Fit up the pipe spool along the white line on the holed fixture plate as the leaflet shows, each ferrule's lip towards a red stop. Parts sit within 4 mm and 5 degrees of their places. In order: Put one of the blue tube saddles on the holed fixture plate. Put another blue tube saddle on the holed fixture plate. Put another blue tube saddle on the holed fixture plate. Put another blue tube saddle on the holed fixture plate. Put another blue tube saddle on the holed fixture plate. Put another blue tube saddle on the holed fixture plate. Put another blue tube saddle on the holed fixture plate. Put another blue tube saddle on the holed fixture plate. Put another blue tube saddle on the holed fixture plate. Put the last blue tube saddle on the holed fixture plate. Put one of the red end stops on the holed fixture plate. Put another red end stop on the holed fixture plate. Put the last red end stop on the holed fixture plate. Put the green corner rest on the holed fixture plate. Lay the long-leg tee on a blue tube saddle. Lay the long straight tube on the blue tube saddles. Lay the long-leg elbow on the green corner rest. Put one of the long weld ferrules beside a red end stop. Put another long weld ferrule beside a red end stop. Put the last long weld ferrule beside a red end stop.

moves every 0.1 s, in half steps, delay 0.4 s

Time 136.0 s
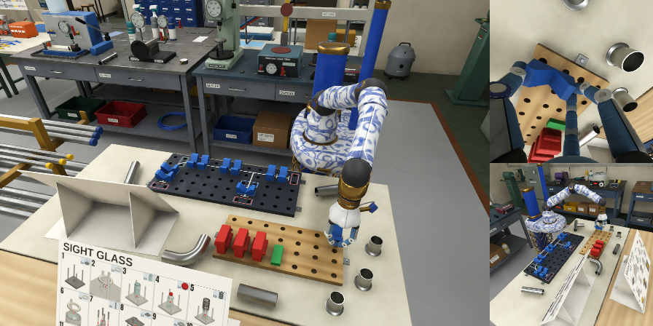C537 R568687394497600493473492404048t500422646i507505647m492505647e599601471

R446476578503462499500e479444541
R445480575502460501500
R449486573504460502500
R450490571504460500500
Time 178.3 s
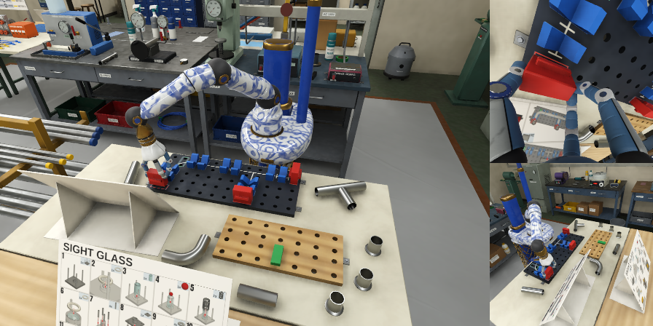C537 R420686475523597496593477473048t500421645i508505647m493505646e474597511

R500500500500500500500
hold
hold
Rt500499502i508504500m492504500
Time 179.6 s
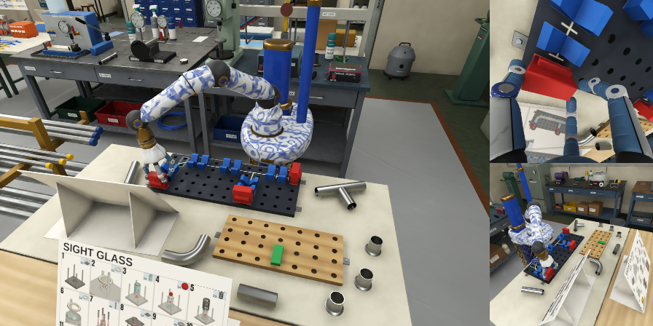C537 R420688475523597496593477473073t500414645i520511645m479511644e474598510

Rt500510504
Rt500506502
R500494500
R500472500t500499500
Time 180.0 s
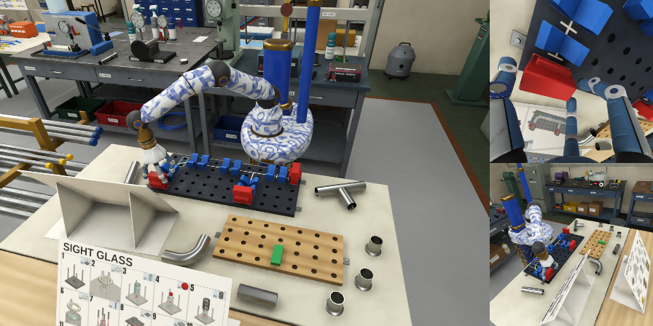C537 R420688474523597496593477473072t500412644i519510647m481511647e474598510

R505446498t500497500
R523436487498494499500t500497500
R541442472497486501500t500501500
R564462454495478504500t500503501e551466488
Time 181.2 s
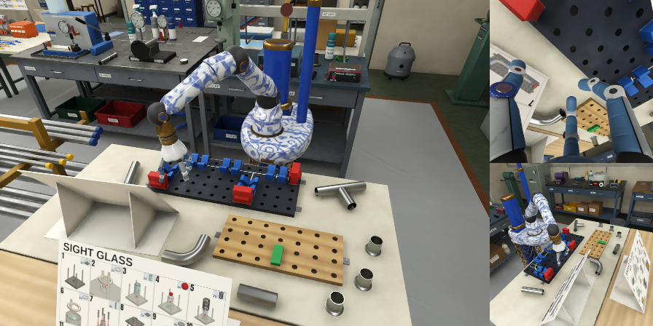C537 R447674455518598497598482507067t500418646i519510647m482511647e493585509

R580506445495462506500e540502480
R579506446495462504500
R579504446497464505500
R578506445496464507500
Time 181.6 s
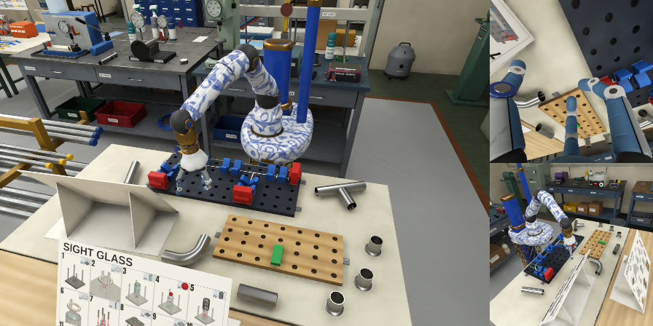C537 R464675443514599498593488535067t500418646i519510647m482511647e501584506

R580508445496462507500
R580510445497462505500
R583510444497462505500
R584514442497464505500
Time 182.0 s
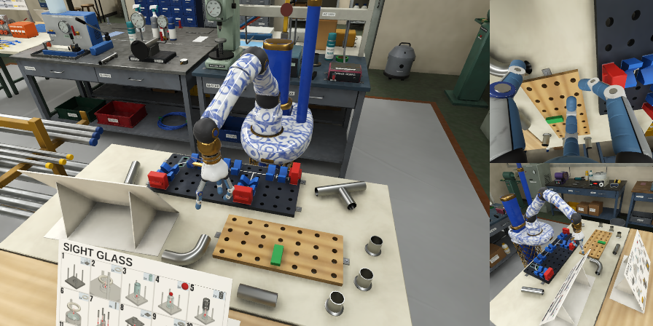C537 R481676432510600499580493559067t500418646i519510647m482511647e508585501

R585514440497464505500e541540465
R587518439499464506500
R590522438499464506500
R587530441500466504500
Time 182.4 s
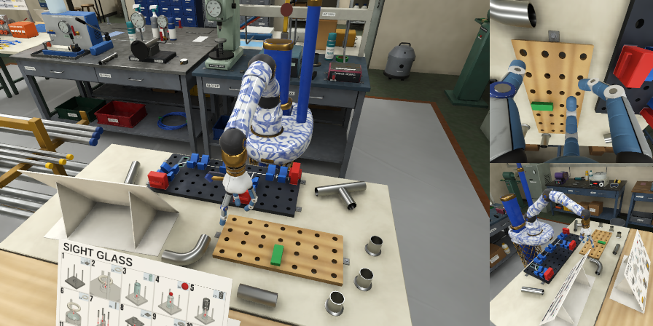C537 R498679420506600499561497579067t500418646i519510647m482511647e515591495

R578538445498470504500
R559546460498478504500
R535546475499486502500
R515530488
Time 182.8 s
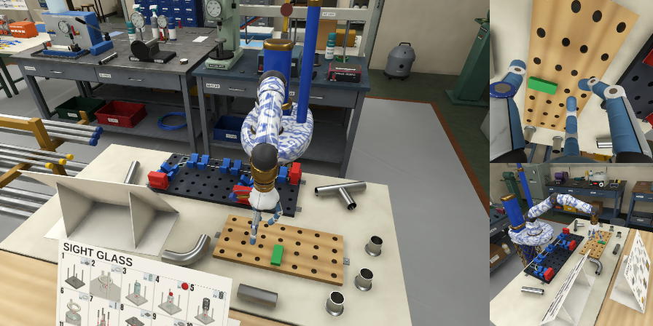C537 R517683407502600501538499592067t500418646i519510647m482511647e523604486

R504512497498498499500
R500500500
hold
hold
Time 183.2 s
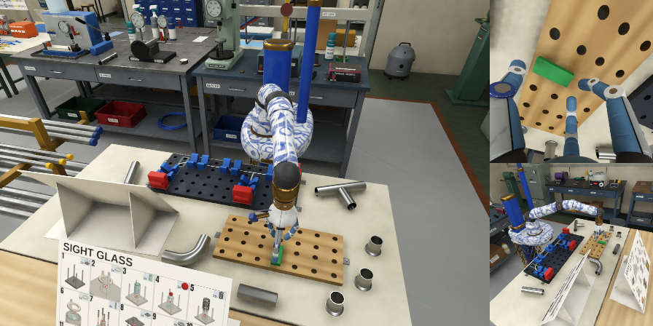C537 R525692401500600501527499596067t500418646i519510647m482511647e527616481

R497514501502500501500
R495530502
R496532500
R499522502
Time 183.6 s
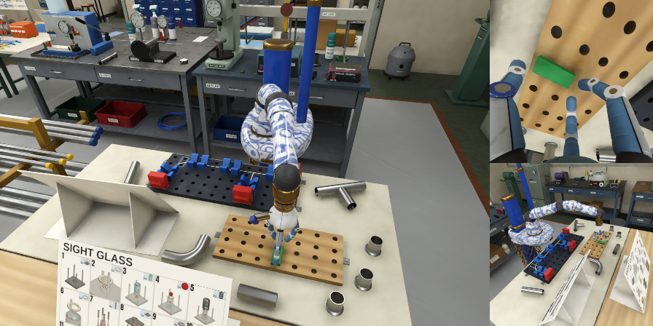C537 R525693400500600500527500596067t500418646i519510647m482511647e527616481

R500508500
hold
hold
hold
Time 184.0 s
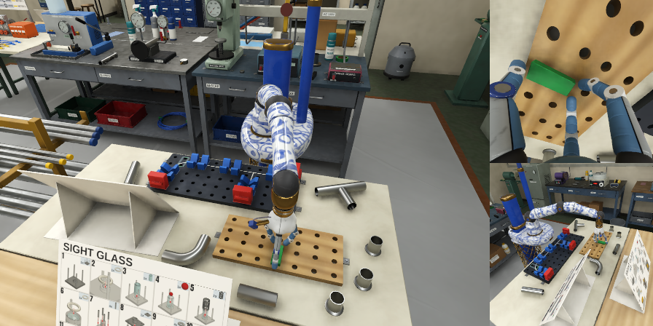C537 R525698401500600501527499596067t500418646i519510647m482511647e527619480

Rt500512500i491495500m508495500
hold
Rt500510500i491495500m508495501
Rt500508500i491495498m508495500
Rt500508502i489492496m508494499
Rt500508503i488490494m509492497
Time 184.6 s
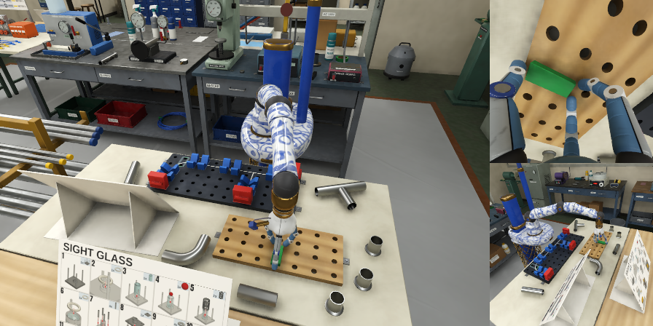C537 R525698401500600501527499596058t500424646i515508647m485509647e526619480

Rt500508505i490489493m508493497
Rt500510505i493488493
Rt500512505i498488494
hold
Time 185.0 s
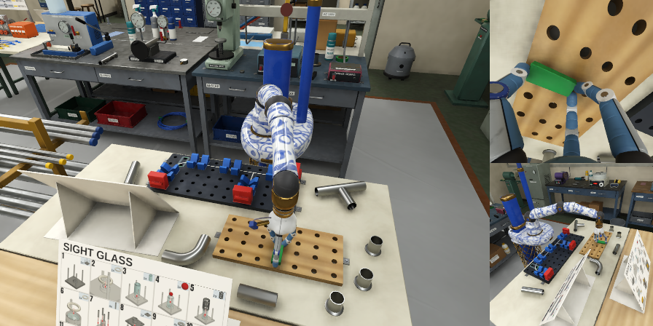C537 R525698401500600501527499596049t500425645i507507648m490507649e526619480

hold
hold
R500492500
R500480500
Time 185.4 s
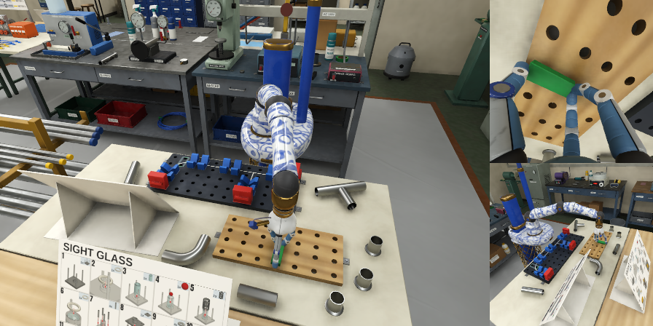C537 R525698401500600501527499596047t500423647i507505646m493505649e526619480

R500462500t500508499i501501501m504495498
R499454502t500503496i502501501m505494497
R499466502t500501495i502501501m506494497
Rt500507497i501499500m506493497
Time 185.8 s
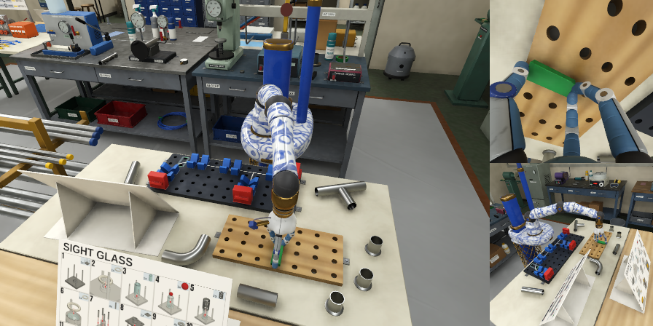C537 R525697401500600501527499596047t500423648i508504646m494505648e526618480

Rt500510502i499499500m506494498
Rt500513506i498499499
R498496504
R486484513500506500500t500510506i495497497
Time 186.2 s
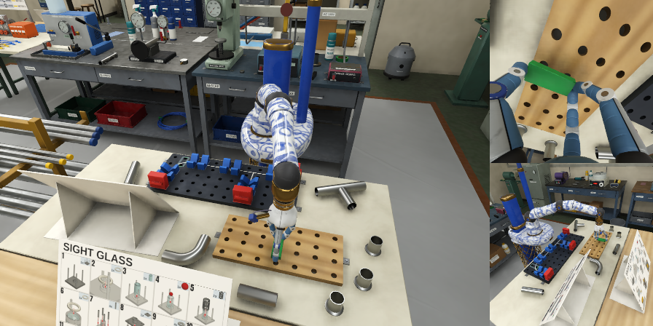C537 R525690401500600501527499596048t500422642i510506647m496505648e526616481

R471470530500514500500t500511506i493494496
R454466550498522499500t500512506i491492494
R439470565497528501500t500511505i489490493e490406551
R433476573499532502500t500511502i488489491e489416553
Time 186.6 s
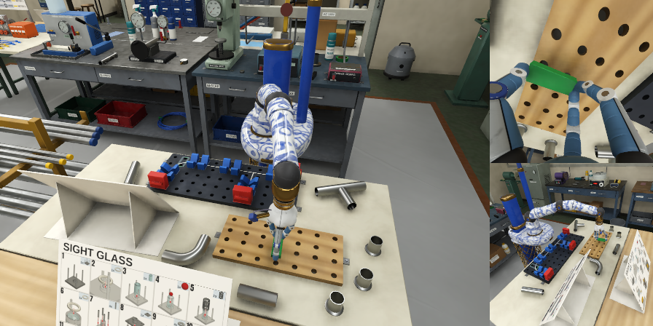C537 R524689401500600501527499596048t500426645i511508648m497507650e526613482

R432480575500536500500t500511499i488488491e485428551
R430486574498536499500e484438548
R433488573498536499500
R437490571500536500500
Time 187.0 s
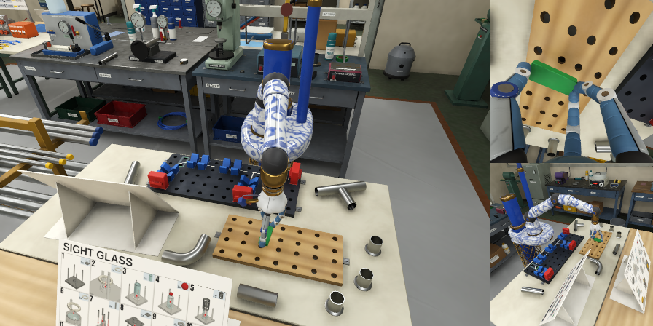C537 R514683412500600499543501590047t500425649i509506647m497507650e523595492

R438492567500536500500
R439494565500536500500
R440494564500536500500
R440494564500536500500
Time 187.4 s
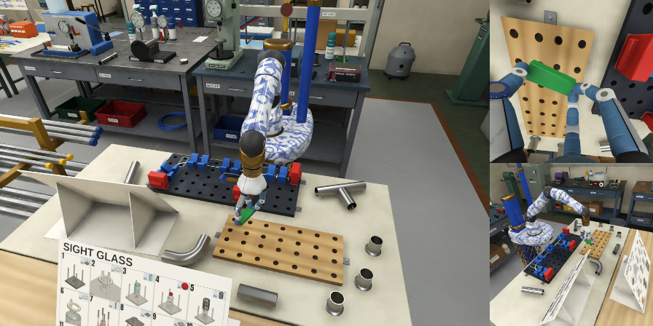C537 R500680428500600498566502575046t500424645i508505646m496506650e520583502

R442496565500536500500
R443496563498536499500
R447496558498542499500
R466498536499566497500e507494508
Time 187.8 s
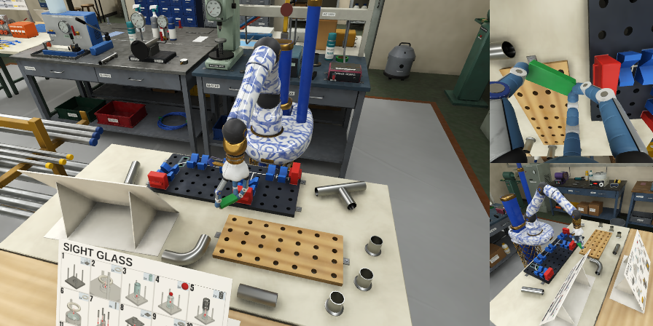C537 R487679442500600497584502555045t500424645i508505646m496506650e516576510

R489500512499594497500e522504491
R500500500499608497500e528508485
R500498500500610496500
R500498500498610495500
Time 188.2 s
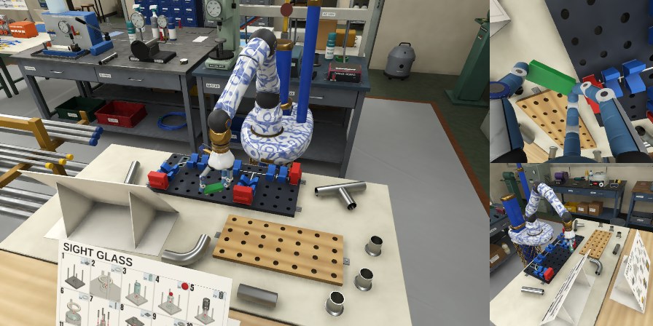C537 R476679455499600496596502526045t500424645i508505646m496506650e515573515

R496500503497604496500
R475500527499580497500
R453498552498554499500
R439498565496540498500e486490515
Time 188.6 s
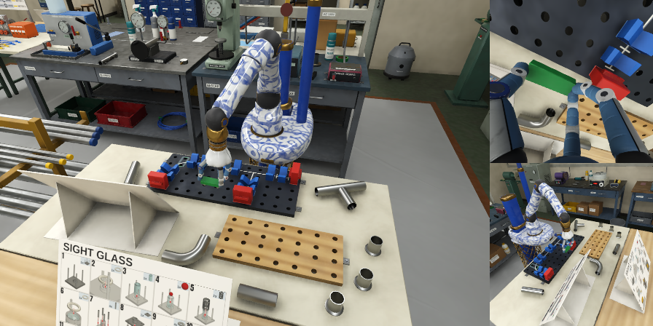C537 R475679455499600497587499450045t500424645i508505646m496506650e520574512

R438500567498538499500
R440502568498538499500
R437502569498538499500
R435502570499538497500
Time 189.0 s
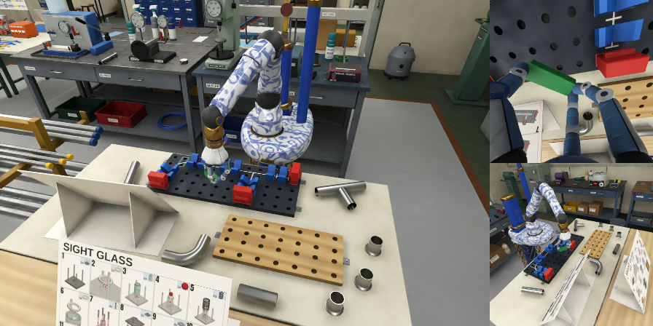C537 R469679462499600496549497413045t500424645i508505646m496506650e519573514

R437504571499536497500
R433506573498536499500
R431508577498538499500
R430512579499538497500e460512495
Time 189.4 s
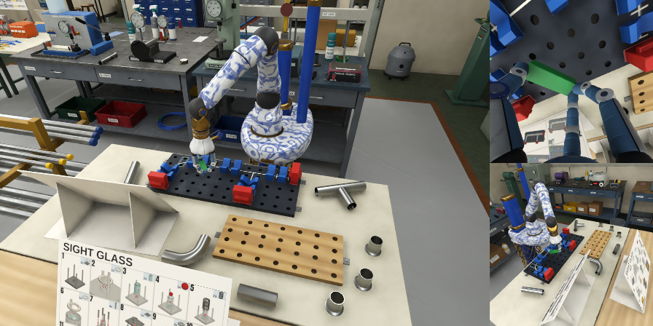C537 R455679477499600494523495403045t500424645i508505646m496506650e514572517

R428514580499536497500e454518492
R428522578500534500500
R434530572500530500500
R457544548500520500500
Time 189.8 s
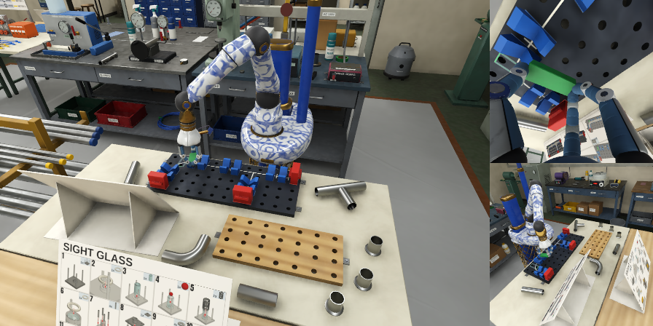C537 R441681492499600493495493400045t500424645i508505646m496506650e505573517

R479552523500510500500
R495534506
R500512500
R502500501
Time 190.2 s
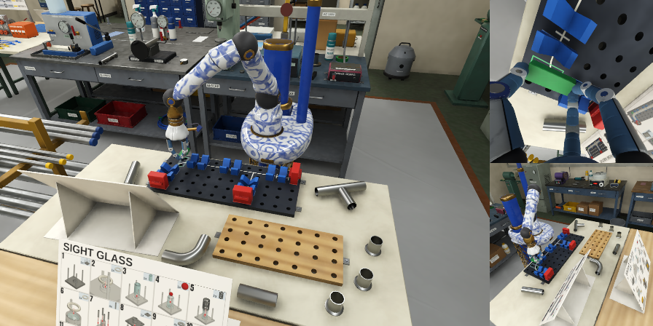C537 R427686508499600492472492404045t500424645i508505646m496506650e494578516

R502498501500502500500
R500498500
hold
R501500498502500501500
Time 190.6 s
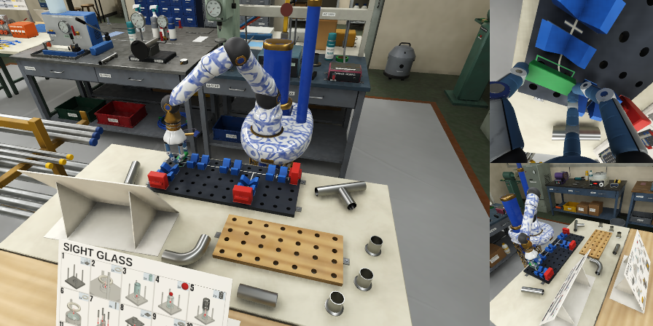C537 R426693510498600492469492405045t500424645i508505646m496506650e492580515

R504500497507496504500
R505502494512494508500
R505506496
R503512499504498502500
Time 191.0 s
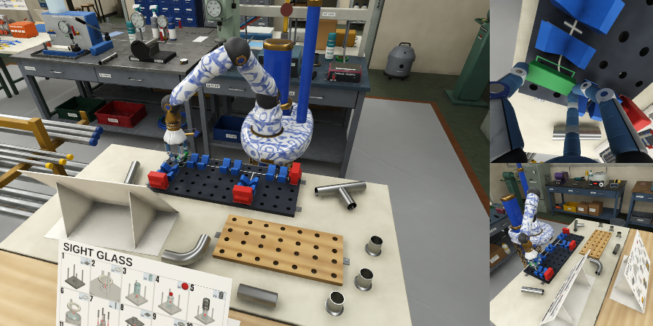C537 R426692510498600492468492405045t500424645i508505646m496506650e492580515

R499516502
R500516500
R501514498
R500512500
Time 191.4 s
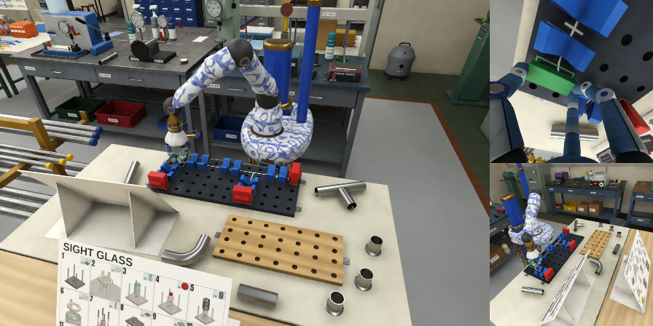C537 R427694509495600498471496404045t500424645i508505646m496506650e494581512

R500506500
hold
hold
Rt500499502i508504500m492504501
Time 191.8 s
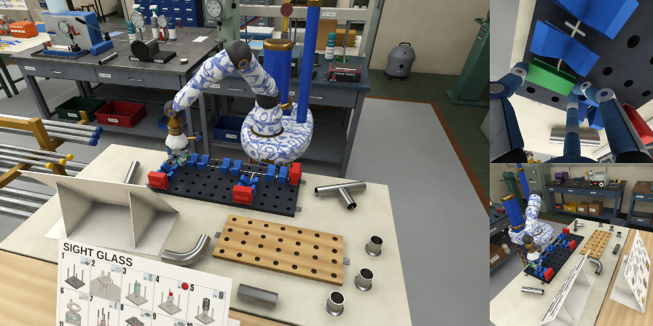C537 R426697509495600498472497404045t500424645i507505646m496505650e493583512

Rt500504504
Rt500506504i508504499m491503500
Rt500502503i508504499m492504500
Rt500496500i505503500m496502500
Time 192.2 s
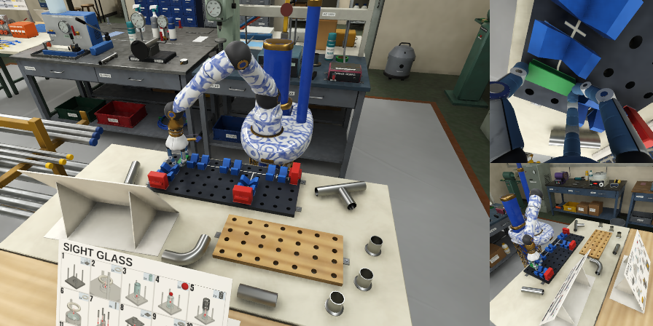C537 R426698509495600498472497404046t500423645i507505646m495506650e492583512

Rt500489496i502502501m499501500
Rt500479489i500500501
Rt500487493m500500499
Rt500502500i500499501m498500498
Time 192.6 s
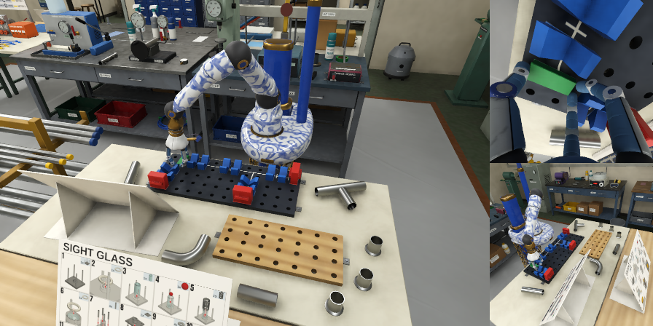C537 R427697509495600498472497404060t500422648i517510645m486510650e493583511

R500500500t500511505i500500501m497501498
Rt500510505m497500498
Rt500506503
R500496500
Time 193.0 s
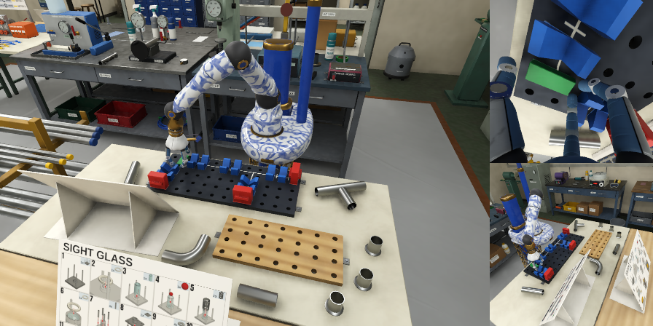C537 R426697509495600498472497404073t500405640i518511646m486510650e493583511

R500472500e515492501
R505446498
R529434492500498500500
R555436485503496499500
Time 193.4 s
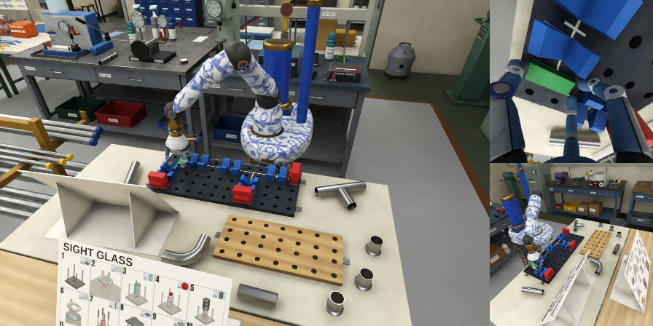C537 R426698509495600498472497404066t500417646i518511647m483510647e493583512

R581452479503496499500m499500499
R598470472503494499500
R605480471504494497500e577468530
R608486470505492498500e572474530
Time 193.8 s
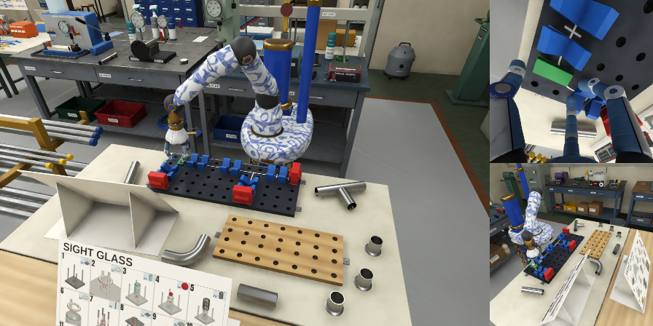C537 R430687508494600498473497404066t500418646i518511647m483510647e502576515

R609490471505492498500e566476538
R609490471504492497500e556478544
R608492470504492497500e547482544
R606494469504490497500e541486543
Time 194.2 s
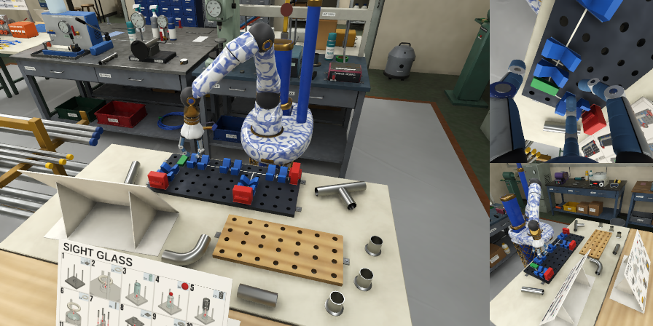C537 R450680503495600500477499403067t500418646i518511647m482510646e519568523

R607494472504490497500e534488540
R609494473504492497500
R608496470504492497500
R608498470504490497500
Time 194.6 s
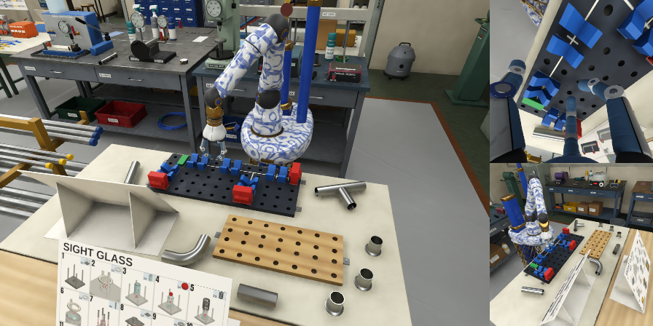C537 R473678496495600503483502402067t500418646i518511647m482510646e529564532

R609498471505490496500
R609498473505490496500e534506504
R607498472504490497500e541510499
R608500470504490497500
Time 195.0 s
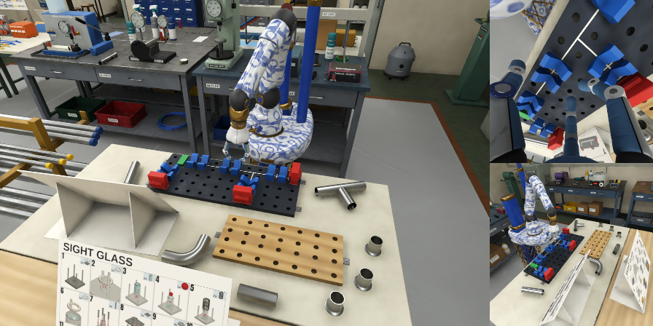C537 R496677490495600506489505401067t500418646i518511647m482510646e535562539

R609500471505490496500
R609502471505490496500
R608502470504490497500
R608504470504492497500e553524485
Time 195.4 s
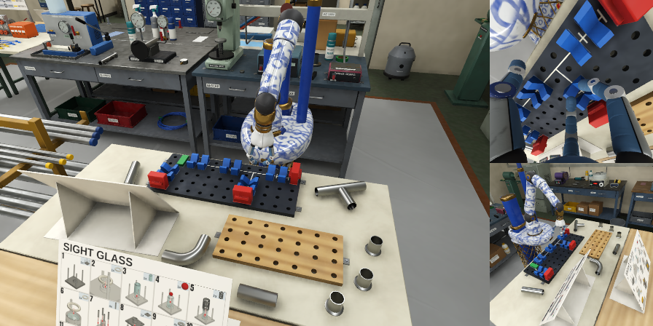C537 R519677484495599509497509400067t500418646i518511647m482510646e544564539

R609506471503492495500e556528484
R609508471503490495500
R608508470505490496500
R608510470504492497500
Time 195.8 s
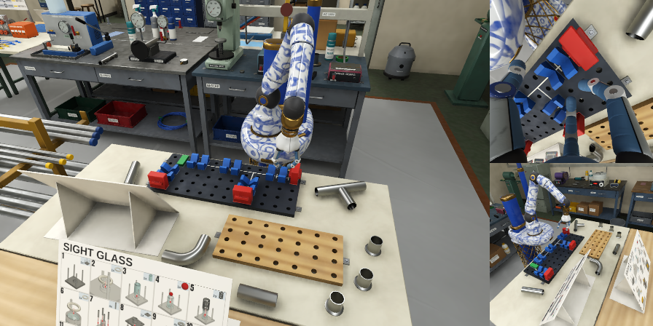C537 R541677479495599512504512401067t500418646i518511647m482510646e554568537

R609512471502492496500
R607516472503492495500e550544476
R605522471503494495500
R597532473502494496500
